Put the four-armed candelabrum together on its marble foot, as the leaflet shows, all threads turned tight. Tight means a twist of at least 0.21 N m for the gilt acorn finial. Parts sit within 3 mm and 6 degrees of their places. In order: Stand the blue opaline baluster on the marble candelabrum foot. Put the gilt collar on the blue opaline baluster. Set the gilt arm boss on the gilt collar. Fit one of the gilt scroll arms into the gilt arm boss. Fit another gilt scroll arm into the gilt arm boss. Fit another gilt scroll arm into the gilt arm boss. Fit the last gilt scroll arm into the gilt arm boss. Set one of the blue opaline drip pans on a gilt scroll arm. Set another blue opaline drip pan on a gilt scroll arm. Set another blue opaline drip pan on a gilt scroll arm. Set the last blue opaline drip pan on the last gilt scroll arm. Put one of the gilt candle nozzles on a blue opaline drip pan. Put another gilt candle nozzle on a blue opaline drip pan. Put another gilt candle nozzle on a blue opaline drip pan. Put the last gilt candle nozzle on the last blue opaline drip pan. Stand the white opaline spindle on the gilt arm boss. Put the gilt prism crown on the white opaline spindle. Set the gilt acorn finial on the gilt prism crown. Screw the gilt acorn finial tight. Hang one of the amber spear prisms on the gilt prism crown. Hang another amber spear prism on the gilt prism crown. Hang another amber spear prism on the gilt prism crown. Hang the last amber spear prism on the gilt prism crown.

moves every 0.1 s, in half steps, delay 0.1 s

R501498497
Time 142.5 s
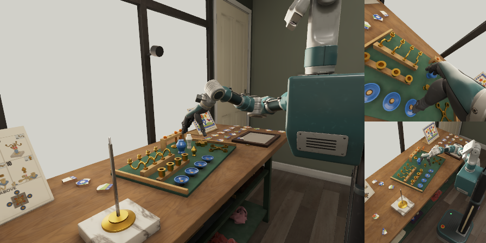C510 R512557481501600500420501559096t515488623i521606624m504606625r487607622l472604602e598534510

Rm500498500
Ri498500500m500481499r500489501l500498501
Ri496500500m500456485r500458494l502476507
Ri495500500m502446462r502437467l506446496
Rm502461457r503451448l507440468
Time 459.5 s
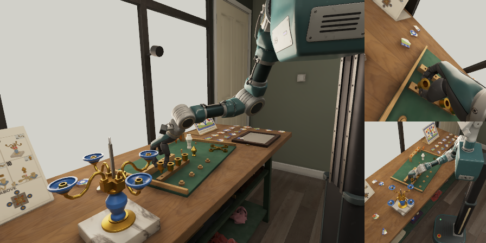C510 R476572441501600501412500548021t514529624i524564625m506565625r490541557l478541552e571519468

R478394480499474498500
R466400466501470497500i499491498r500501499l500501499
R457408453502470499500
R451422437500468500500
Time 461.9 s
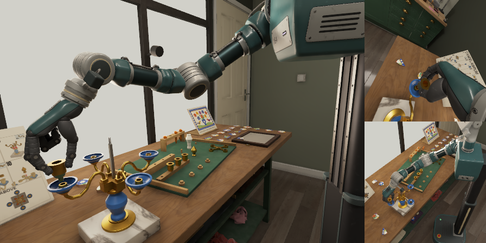C510 R433538353503600504415505447021t515529624i524564626m506565625r490542556l478542551e509497424

hold
hold
R503500501
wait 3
R504504500499500503500
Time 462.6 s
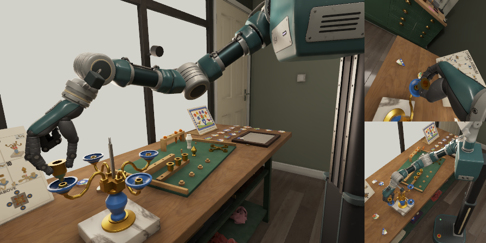C510 R433538353503600503415505447021t515529624i524564626m506565625r490542556l478542551e509497424

R504508500498500505500e499500512
R504514500e498494513
R503514501e497492506
R502516499e498498501
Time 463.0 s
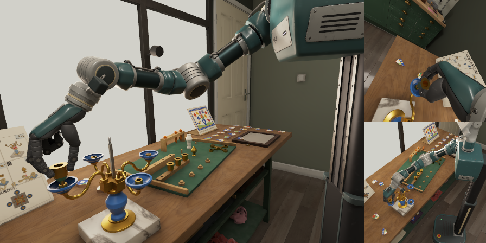C510 R434541353501600503415502447021t515529624i524564626m506565625r490542556l478542551e509496426

R504514498
R504508498
Ri498490497m501494498r500501500
hold
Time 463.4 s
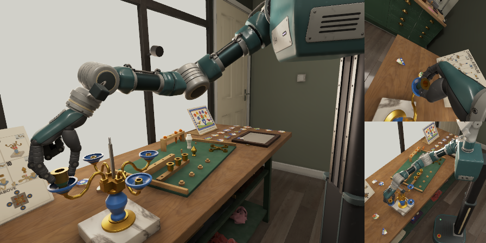C510 R434543353501600503415502447021t515529624i524564626m506565625r490543556l478542551e509497426

hold
Rt501507499i499495499m500497499
Rt500501500i501500500m499500500r500499500
Rt500499500i500501500m499501500
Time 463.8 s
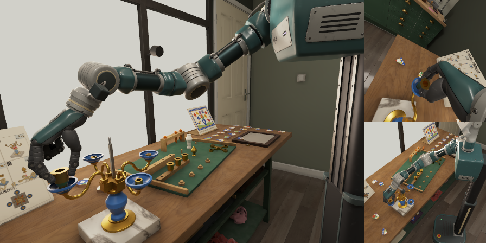C510 R434543353501600503415502447022t514528625i525565626m506565625r490543556l478542551e509497426

Rt500499500i500502500m500502500
Rt500498500i499502500m500502500
Rt500498500i500503500m500503500
Rt500492500i500509500m500508500r500499503l500498503
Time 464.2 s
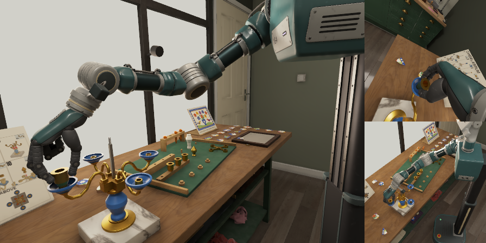C510 R434543353501600503415502447027t514526625i524568626m506568625r490542556l478542551e509497426

Ri500507500m500506500r500499504l500499503
Ri499504499r500497504l500499503
Rt501499500r500499506l501498504
hold
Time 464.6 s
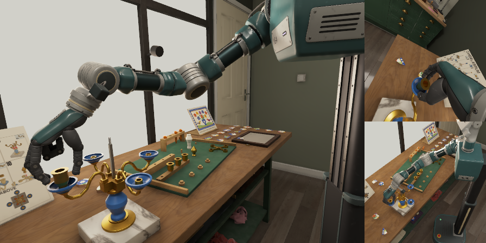C510 R434543353501600503415502447040t514519625i524574625m506574625r490539562l478540555e509497426

Rl501499503
Rr500500502
Rl500500502
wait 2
R503472505t500499500i500501500m500501500
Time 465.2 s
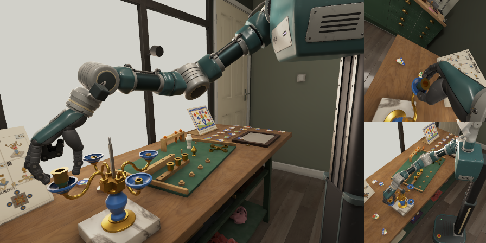C510 R434543353501600503415502447040t515520625i523574625m506574625r490540566l479539559e509497426

R504446516
R508444550
R515464585
R522486606
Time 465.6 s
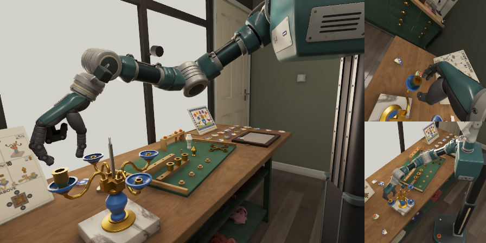C510 R435534363501600503415502447041t515519625i523575625m506575625r490540566l479539559e510495437

R528504609
R531516606500502500500
R533522602e550508587
R537528600e555504584
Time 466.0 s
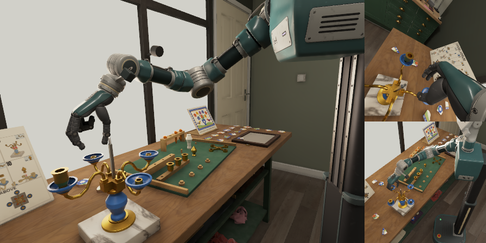C510 R442536387500600502414501448041t515519625i523575625m506575625r490540566l479539559e520498456

R540532599e561504578
R543534595499502498500e565504572
R545536594e568500570
R547538593500502500500e571494567
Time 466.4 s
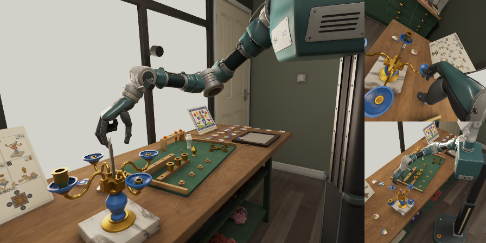C510 R451544408501600502414502449041t515519625i523575625m506575625r490540566l479539559e535499472

R550538591
R554540589
R556542586
R558542585500502500500
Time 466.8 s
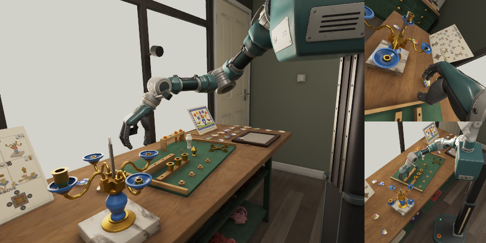C510 R463552428501600501414501450041t515519625i523575625m506575625r490540566l479539559e551496485

R559542582
R562546580
R563550578500502500500
R561558569
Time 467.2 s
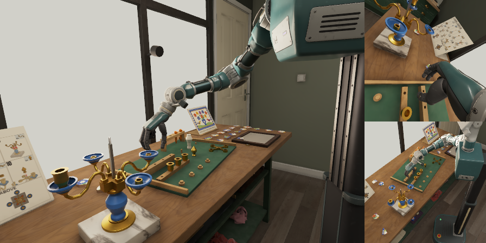C510 R476562446501600501413501451041t515519625i523575625m506575625r490540566l479539559e566491493

R558564560
R542564537
R523554517
R509532504
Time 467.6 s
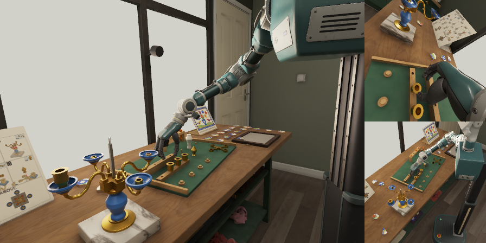C510 R485575455501600501413501451041t515519625i523575625m506575625r490540566l479539559e573490494

hold
R503500496
hold
R501502497
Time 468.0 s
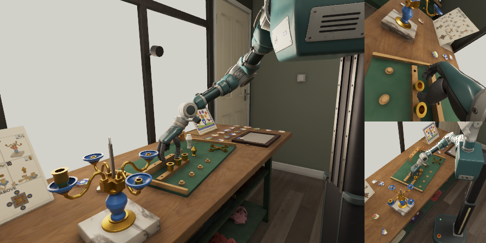C510 R486577455501600501413501451041t515519625i523575625m506575625r490540566l479539559e573490494

R500514496
R502528495499502498500
R502534495
R501530497
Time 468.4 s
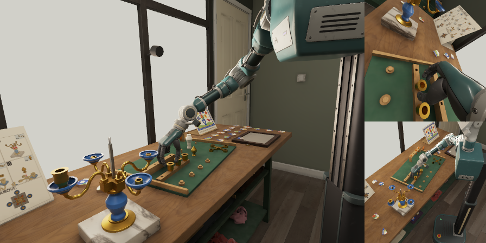C510 R485582455502600500412502452041t515519625i523575625m506575625r490540566l479539559e572493492

R502516499501500502500
R503504496
hold
hold
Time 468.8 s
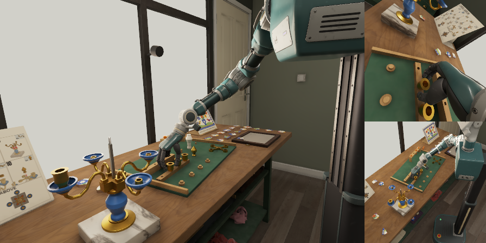C510 R485584455501600501412501452041t515519625i523575625m506575625r490540566l479539559e571494491

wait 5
Rt500507500i500495500m500494500
Rt500512500i500490500m500489500
Rt500513500i500489500m500488500
Rt500505500i500490500m500495500
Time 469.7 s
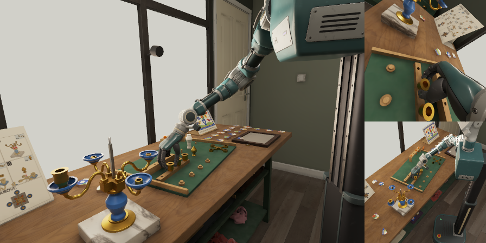C510 R485584455501600501412501452023t515528625i524566625m506566626r490540566l479539559e571494491

Rt500501499i501500500
Rt501507497i500499499m500497498
Rt501514496i499497499m500495498r500500497l500501498
R502498495t501516495i498494498m500493497l501500497
